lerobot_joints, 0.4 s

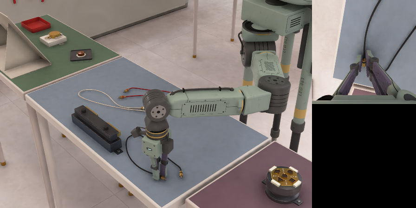R joints -54 96 86 80 -95 -95 -137, 801 145 19, 0 0 -100, -93 -37 0, 9. Torso joints 592. Base. Camera 1411 983 938, -49 -68 -54, -80 60 -2
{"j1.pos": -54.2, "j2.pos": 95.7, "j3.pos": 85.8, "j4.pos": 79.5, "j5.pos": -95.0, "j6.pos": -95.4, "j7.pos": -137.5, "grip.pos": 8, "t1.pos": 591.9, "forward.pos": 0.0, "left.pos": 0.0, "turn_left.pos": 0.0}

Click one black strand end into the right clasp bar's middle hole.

{"j1.pos": -55.2, "j2.pos": 97.4, "j3.pos": 83.7, "j4.pos": 81.6, "j5.pos": -94.9, "j6.pos": -95.9, "j7.pos": -138.7, "grip.pos": 0, "t1.pos": 591.9, "forward.pos": -0.1, "left.pos": 0.0, "turn_left.pos": 0.0}
